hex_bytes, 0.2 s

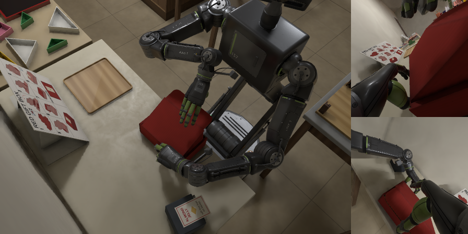R 136 990 634, -5 99 -11, -41 -12 -90, 96, tips 15 -12 123, 24 111 122, 4 138 113, -16 138 104, -33 107 101. L 18 1122 497, -22 92 32, 73 37 -58, 60, tips 15 -10 125, 24 -84 126, 7 -84 125, -10 -40 66, -21 -39 60. Base. Camera 1171, 4 85 52, 100 -5 0

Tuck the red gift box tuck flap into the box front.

8007FA8889078097F70008008008007FE80D7F480081E7E78008008008008008008008008008008008006027FA7FB7EF800800800800800800800800800800800800800800800
